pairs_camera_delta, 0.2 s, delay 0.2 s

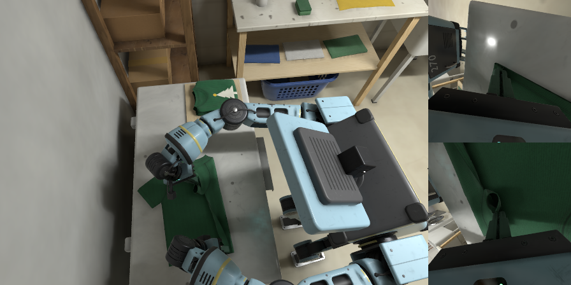R -79 147 1130, 49 33 81, -85 39 36, 2. L 35 371 1011, 65 25 72, -74 45 51, 4. Base. Camera 1940, -3 -48 -88

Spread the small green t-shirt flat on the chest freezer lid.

R: position x=-1 y=+1 z=+2 rotation rx=+0.1 ry=+0.1 rz=-0.1 grip=-1 | L: position x=+0 y=+0 z=+1 rotation rx=+0.0 ry=+0.1 rz=+0.0 grip=-3
